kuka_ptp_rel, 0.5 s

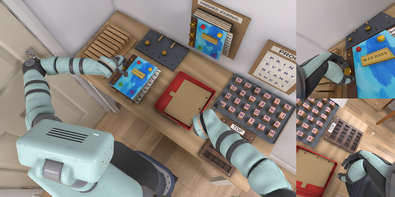R joints 133 74 -125 132 -88 59 -15, 394 -160 162, 29 64 -71, -28 -65 -71, 20, tips 13 23 104, 20 56 105, 5 56 105. L joints 56 72 -55 123 73 -100 120, 485 279 64, -1 -2 -100, -91 -41 2, 25, tips 13 -21 104, 20 -58 105, 5 -58 105. Torso joints 242. Base. Camera 163 -223 1029, 24 29 -92, 54 -83 -12

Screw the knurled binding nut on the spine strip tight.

R: PTP_REL {A1 0.13, A2 0.09, A3 -0.02, A4 0.23, A5 -0.11, A6 0.01, A7 0.20}
R: GRIP(20.3)
L: PTP_REL {A1 4.99, A2 -4.63, A3 -4.14, A4 -2.57, A5 10.86, A6 -17.79, A7 25.83}
L: GRIP(1.0)
L: SET_thumb({thumb_x 3.8, thumb_y -29.5, thumb_z -13.9})
L: SET_index({index_x -2.1, index_y 13.6, index_z -4.9})
L: SET_middle({middle_x -0.8, middle_y 12.0, middle_z -6.0})
